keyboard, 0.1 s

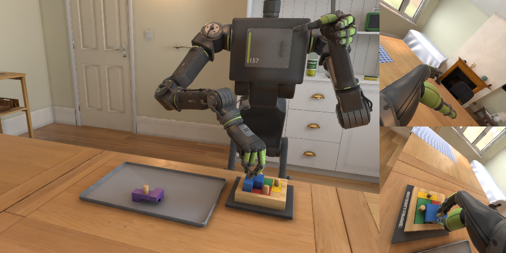R 182 378 788, 2 100 -3, 71 -3 -71, 7, tips 15 36 124, 23 57 125, 6 59 124, -10 43 56, -22 42 51. L 302 -12 743, -86 17 -49, -49 2 87, 96, tips 15 12 123, 21 -106 124, 4 -106 125, -13 -107 122, -28 -104 102. Camera 1226, 1 30 95, 100 -2 0

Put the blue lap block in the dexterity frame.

R> a2 f2 w1 k1 l1 x7
